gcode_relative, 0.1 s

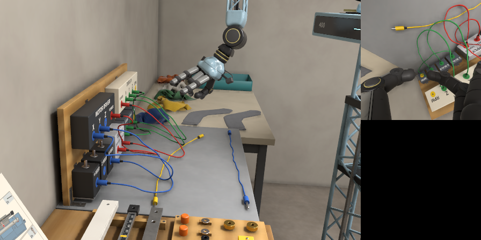R 561 -275 174, 53 -8 -84, 67 64 36, 23, tips 0 -24 158, 30 123 158, 0 22 160, -30 124 157. Base. Camera 880 1143 529, -18 -94 -30, -98 18 4

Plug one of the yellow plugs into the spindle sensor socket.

G91 G1 X-10.6 Y-0.4 Z-3.7 A-0.9 B1.1 C-3.8 S23.2
